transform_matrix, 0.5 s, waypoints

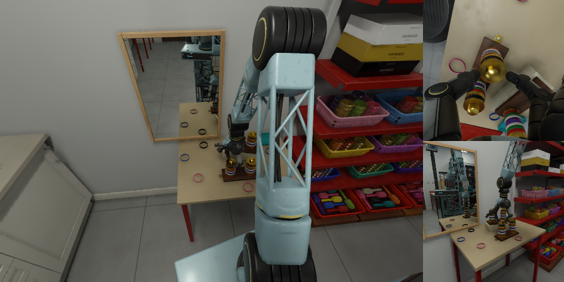R 593 -154 154, 4 0 -100, 99 15 4, 48, tips 0 -37 176, 30 124 157, 0 34 178, -30 124 157. Base. Camera 17 176 956, 66 -24 -71, -34 -94 0
matrix: -0.152 0.987 0.044 0.593 0.988 0.152 0.004 -0.154 -0.003 0.044 -0.999 0.154; gripper: 0.048; thumb: 0.000 -0.037 0.176; index: 0.030 0.124 0.157; middle: 0.000 0.034 0.178; ring: -0.030 0.124 0.157
base: 0.000 0.000 0.000

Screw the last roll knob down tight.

matrix: -0.955 0.297 0.009 0.594 0.297 0.953 0.053 -0.154 0.007 0.053 -0.999 0.154
